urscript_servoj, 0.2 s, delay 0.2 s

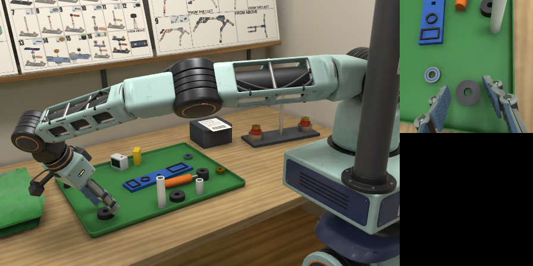R joints -74 86 -51 37 26 86 121, 424 458 46, 18 -50 -85, -94 -33 0, 58. Torso joints 439. Base. Camera -451 705 568, 79 -49 -36, -53 -85 -2
servoj([-1.2927, 1.4991, -0.8826, 0.6449, 0.4541, 1.5068, 2.1141])
rq_move(147)
set_torso([0.439])
set_base([0.000, 0.000, 0.0000])

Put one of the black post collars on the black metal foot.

servoj([-1.2852, 1.5237, -0.8776, 0.6288, 0.4580, 1.4953, 2.1240])
